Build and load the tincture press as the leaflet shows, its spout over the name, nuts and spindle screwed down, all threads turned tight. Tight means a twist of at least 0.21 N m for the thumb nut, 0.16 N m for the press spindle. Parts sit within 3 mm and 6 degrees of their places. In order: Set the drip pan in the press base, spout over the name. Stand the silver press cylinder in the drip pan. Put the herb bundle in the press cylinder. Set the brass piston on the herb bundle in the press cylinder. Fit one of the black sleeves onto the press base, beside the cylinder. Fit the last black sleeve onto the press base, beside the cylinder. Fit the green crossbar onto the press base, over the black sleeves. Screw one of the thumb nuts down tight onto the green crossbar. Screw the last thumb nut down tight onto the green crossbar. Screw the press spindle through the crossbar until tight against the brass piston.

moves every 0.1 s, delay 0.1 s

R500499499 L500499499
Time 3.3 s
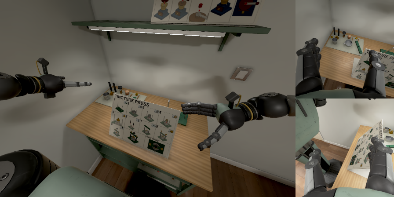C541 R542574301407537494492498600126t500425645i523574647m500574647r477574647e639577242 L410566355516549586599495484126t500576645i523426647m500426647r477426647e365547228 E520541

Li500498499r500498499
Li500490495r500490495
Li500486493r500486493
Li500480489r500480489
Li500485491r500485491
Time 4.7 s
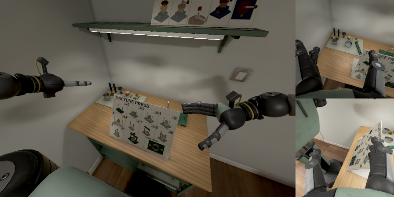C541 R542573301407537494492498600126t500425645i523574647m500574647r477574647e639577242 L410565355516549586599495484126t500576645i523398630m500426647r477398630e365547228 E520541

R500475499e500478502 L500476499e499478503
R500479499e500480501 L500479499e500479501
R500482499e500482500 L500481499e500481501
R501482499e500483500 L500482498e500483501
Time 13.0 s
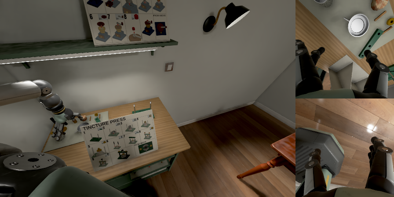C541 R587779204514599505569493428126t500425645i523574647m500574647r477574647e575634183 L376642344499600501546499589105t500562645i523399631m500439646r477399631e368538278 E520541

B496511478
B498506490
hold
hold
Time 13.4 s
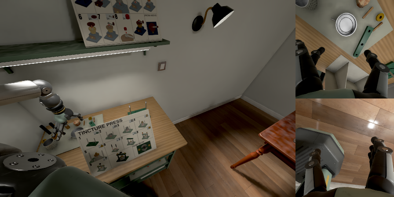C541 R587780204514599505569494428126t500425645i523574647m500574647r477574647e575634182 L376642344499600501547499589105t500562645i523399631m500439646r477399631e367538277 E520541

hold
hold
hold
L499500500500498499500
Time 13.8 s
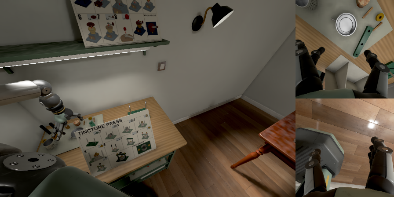C541 R586780204514599505569494428126t500425645i523574647m500574647r477574647e574634183 L375642344499600501546499589105t500562645i523399631m500439646r477399631e367538277 E520541

L498502502499494499500
L496506503499489498500
L492511504498485495500
L487517505498481493500
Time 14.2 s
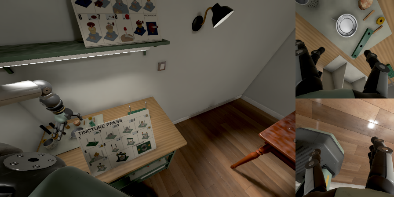C541 R586780204514599505569494428126t500425645i523574647m500574647r477574647e574634183 L374643345501600500538499592105t500562645i523399631m500439646r477399631e367539279 E520541

L484521506498478492500
L483523506498476491500
L483524505499477490500
L485521504500481491500
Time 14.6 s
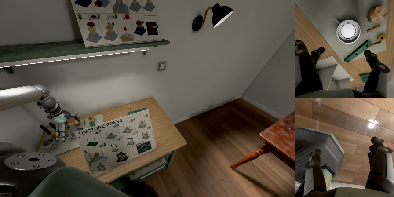C541 R587780204514599505569493428126t500425645i523574647m500574647r477574647e574634182 L368653348514599499506500600105t500562645i523399631m500439646r477399631e367547283 E520541

L488518502501485493500
L492512501501490496500
L495507500501494497500
hold
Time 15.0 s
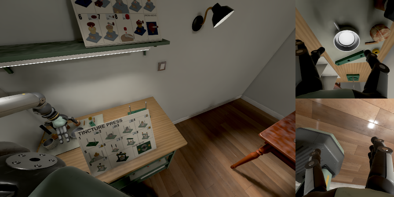C541 R587780204514599505569493428126t500425645i523574647m500574647r477574647e574634182 L363661349524597503484501599105t500562645i523400631m500439646r477400631e368552285 E520541

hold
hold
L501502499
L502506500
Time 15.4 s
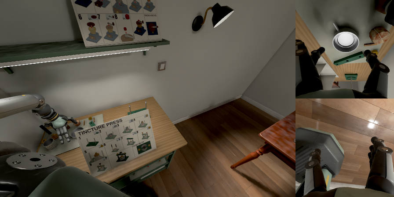C541 R587780204514599505569494428126t500425645i523574647m500574647r477574647e574634183 L362662350526597505481500598105t500562645i523400631m500439646r477400631e368552285 E520541

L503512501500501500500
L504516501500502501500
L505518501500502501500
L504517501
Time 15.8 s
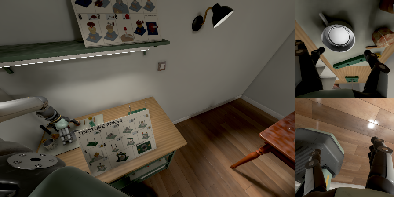C541 R587780204514599505569494428126t500425645i523574647m500574647r477574647e574634182 L363668350525597504483500598105t500562645i523400631m500439646r477400631e369556287 E520541

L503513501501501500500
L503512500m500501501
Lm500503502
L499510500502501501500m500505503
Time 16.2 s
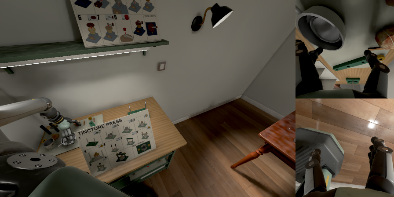C541 R586780204514599505570494428126t500425645i523574647m500574647r477574647e573635183 L364671351526597503483502599110t500562645i523400631m500434644r477400631e369561290 E520541

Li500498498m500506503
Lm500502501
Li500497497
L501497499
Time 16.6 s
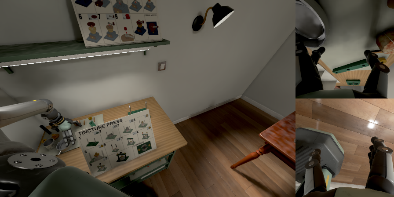C541 R587780204514599505569493428126t500425645i523574647m500574647r477574647e574634182 L364674351525597503485501599105t500563645i523399631m500440647r477400631e371562290 E520541

L500495500m500499499
L499492499i500497497
L497487499i500498498
L496483499501500500500
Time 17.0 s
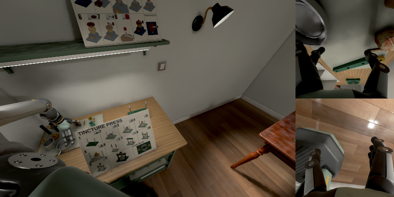C541 R587780204514599505569494428126t500425645i523574647m500574647r477574647e574634182 L364672351525597504484500599105t500563645i523398630m500439647r477400631e370560289 E520541

L496481499
L497482498501500500500
L498487498
L499492499
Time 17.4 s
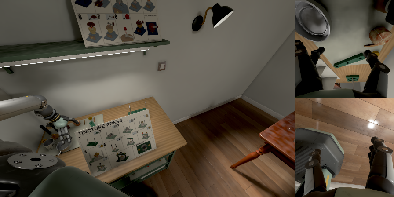C541 R587780204514599505569494428126t500425645i523574647m500574647r477574647e574634182 L362665351525597505484499599106t500563645i523398630m500439646r477400631e369555287 E520541

hold
hold
hold
hold
L499500494
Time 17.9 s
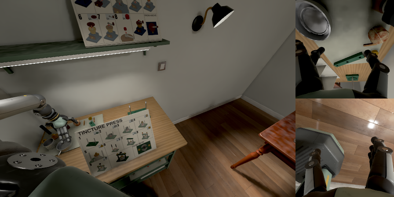C541 R587780204514599505569494428126t500425645i523574647m500574647r477574647e574634182 L361663351525597505484499599106t500563645i523398630m500439646r477400631e368554286 E520541

L496501488
L492503479
L488505470
L486507464i500498498
